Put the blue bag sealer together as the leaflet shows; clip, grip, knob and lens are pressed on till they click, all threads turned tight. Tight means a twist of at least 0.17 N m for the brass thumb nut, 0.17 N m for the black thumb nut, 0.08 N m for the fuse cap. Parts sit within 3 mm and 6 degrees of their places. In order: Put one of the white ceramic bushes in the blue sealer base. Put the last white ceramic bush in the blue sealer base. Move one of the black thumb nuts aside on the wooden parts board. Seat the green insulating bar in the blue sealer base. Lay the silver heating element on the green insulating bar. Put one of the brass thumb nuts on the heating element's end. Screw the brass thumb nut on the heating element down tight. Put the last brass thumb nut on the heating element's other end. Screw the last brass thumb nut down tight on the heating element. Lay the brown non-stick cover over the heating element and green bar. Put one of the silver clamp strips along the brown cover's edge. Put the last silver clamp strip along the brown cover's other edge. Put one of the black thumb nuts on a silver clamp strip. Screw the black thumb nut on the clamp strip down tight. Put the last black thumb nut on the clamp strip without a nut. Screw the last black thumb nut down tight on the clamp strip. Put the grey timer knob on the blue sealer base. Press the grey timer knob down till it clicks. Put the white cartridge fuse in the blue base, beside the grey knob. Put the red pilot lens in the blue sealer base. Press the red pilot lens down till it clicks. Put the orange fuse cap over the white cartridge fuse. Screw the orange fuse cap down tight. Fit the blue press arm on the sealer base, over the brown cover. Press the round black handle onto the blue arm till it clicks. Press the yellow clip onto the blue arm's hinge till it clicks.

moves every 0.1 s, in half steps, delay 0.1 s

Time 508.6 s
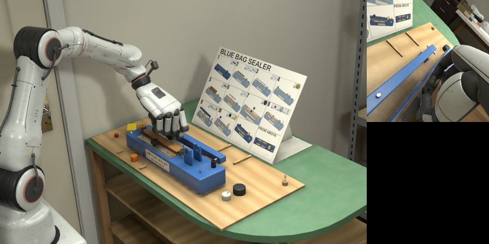C526 R477721666501600499580499440008t524546654i525586657m509563589r485560580l469559573e402615599

Rm500501499r500502499
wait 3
Ri501496498m500500501r500500501l500500501
Rt500497500i500503500m500500503r500499502l500499502
Rt499495500i501505500m500499504r500499503l501499503
Rt495496500i505503500m500499504r500499503l501499503
Rt489501500i511499500m500500503r500499503
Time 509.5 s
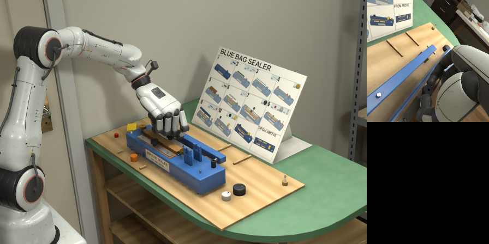C526 R477721666501600499580499440012t524543654i525589657m509564591r486560582l469558575e402615599

Rt485505500i514495500m500500503l500500502
Rt487507500i511494500r500500502
Rt495507500i504493500m500500502r500500502l501500502
Rt502508499i498492498
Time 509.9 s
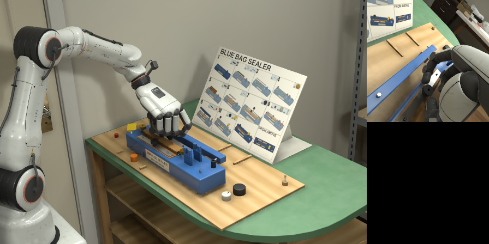C526 R477721666501600499580499440005t507548654i541585657m509563595r486560585l469558577e402615599

Rt506508499i495492498m500500501r500500501
Rt506505499i495494498m500500501r500500501l500500501
Rt506503499
Rt506502499i495496498m500500501
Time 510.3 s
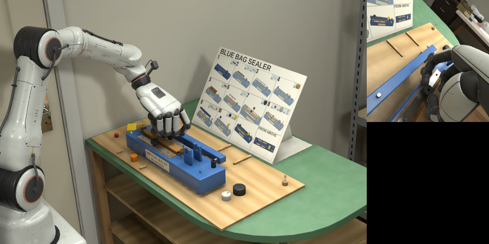C526 R477721666501600499580499440000t510553654i539581657m509563597r486559587l469558579e402615599

Rt507502498i495497497
Rt508502498i494497497r500500501
Rt510502498i494497497
Rt510503498i494496497
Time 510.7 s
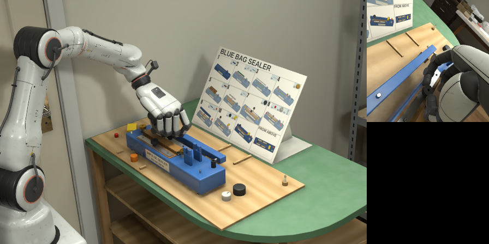C526 R477721666501600499580499440003t515549654i534584657m509563598r486559588l469558579e402615599

Rt509504498i494495497m500500501
Rt508505498l501500501
Rt504499500i497500500
Rt503497500i499503500
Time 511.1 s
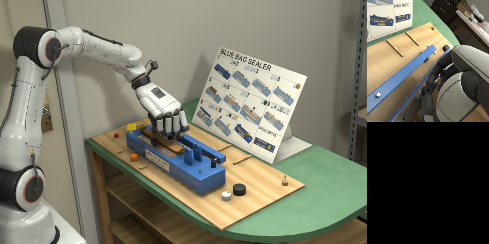C526 R477721666501600499580499440007t522546654i526586657m509563598r486559588l469558580e402615599

Rt502495499i500504499
Rt498497499i503503499
Rt491500500i509500500
Rt486504500i513496500
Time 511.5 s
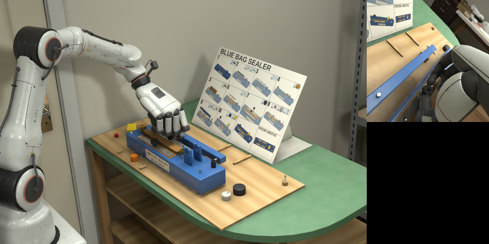C526 R477721666501600499580499440014t524542654i526590656m509563598r486560588l470558580e402615599

Rt486507500i513493500
Rt492507500i507493500
Rt499507500i500493499
Rt504508499i495492498
